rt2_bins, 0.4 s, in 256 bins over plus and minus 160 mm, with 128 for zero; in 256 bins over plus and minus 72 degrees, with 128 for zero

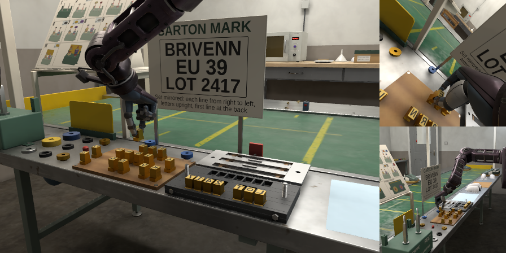R 484 70 64, -1 -3 -100, 100 -1 -1, 6, tips 13 25 104, 13 49 105, 5 37 56, -8 35 50, -18 34 45. Base. Camera -54 -371 242, 84 48 -24, 49 -87 -1

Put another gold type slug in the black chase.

0 112 59 128 120 132 128 255 128 128 128 128 128 128 128 128 128 128 128 128 128 128 128 128 128 128
